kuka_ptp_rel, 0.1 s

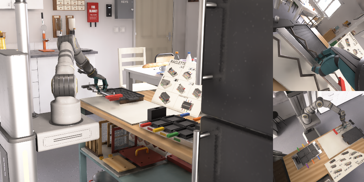R joints -64 45 -13 77 -40 41 83, 459 418 955, 9 0 -100, 100 1 9, 16, tips 13 25 104, 20 54 105, 6 54 105. Torso joints 577. Base. Camera -505 -1401 1409, 54 81 -22, 83 -56 0

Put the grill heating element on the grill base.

PTP_REL {A1 0.13, A2 -0.13, A3 0.06, A4 -0.11, A5 0.10, A6 0.12, A7 -0.28}
GRIP(1.6)
SET_thumb({thumb_x 0.0, thumb_y -2.0, thumb_z 0.0})
